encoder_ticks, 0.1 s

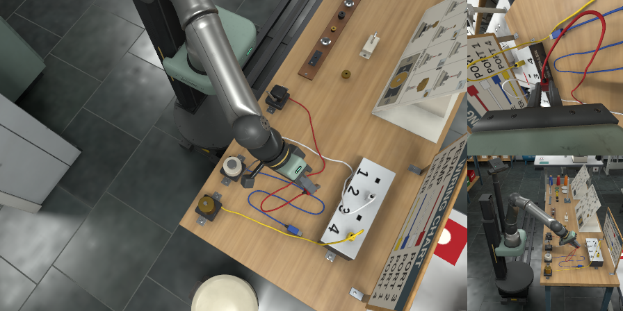R joints 59 20 24 92 30 37 44, 579 -330 120, 69 0 -73, -71 21 -67, 15. Torso joints 301. Base. Camera 587 -573 942, -23 25 -94, 85 52 -7
2724,2280,2324,3100,2384,2473,2554,15,301,0,0,2048

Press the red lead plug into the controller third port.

2749,2345,2370,3027,2354,2463,2328,0,301,0,0,2048
